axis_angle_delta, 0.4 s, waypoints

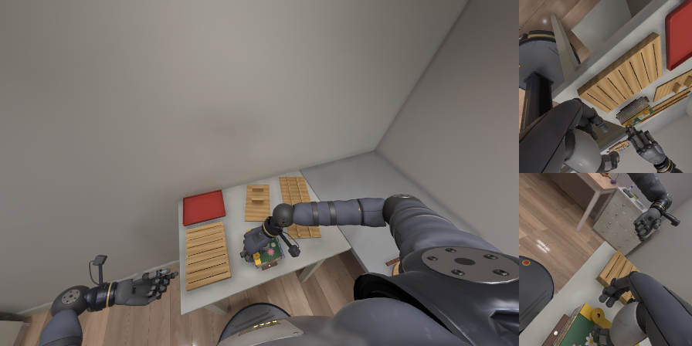R 333 -82 87, 0 -1 -100, -9 100 -1, 35, tips 15 22 124, 23 72 125, 6 72 125, -10 40 66, -21 39 59. L 345 201 152, 1 -99 17, 0 17 99, 19, tips 15 -23 124, 15 -71 125, 7 -43 74, -10 -40 66, -21 -39 59. Base. Camera 126 -25 770, 64 -21 -74, -31 -95 0

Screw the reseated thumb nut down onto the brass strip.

right position: 0.0 0.2 0.0; rotation: 0.01 0.01 1.00 44.3; gripper: 3.5; thumb: 0.0 0.0 0.0; middle: 0.0 0.0 0.0; ring: 0.0 0.0 0.0; little: 0.0 0.0 -0.1
left position: 0.0 0.0 0.0; gripper: 1.9; thumb: 0.0 0.0 0.0; index: 0.0 0.0 0.0; middle: 0.0 0.0 0.0; ring: 0.0 0.0 0.0; little: 0.0 0.0 0.0
base: 0.0 0.0 0.0
